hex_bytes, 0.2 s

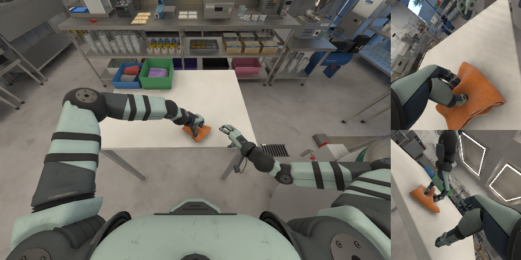R 143 537 317, -30 80 52, -40 -60 69, 81, tips 12 -9 103, 18 87 105, 3 87 105, -10 88 102. L 14 583 404, 1 100 0, -67 1 -74, 29, tips 12 -18 104, 17 -60 106, 3 -60 105, -11 -56 102. Base. Head 0 56. Camera 1410, 0 83 56, 100 0 0

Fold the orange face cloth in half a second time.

8008008008008008000008008008008008008008008008008008008008448568078077FC693A7B800800800800800800800800800800800800800800800800800
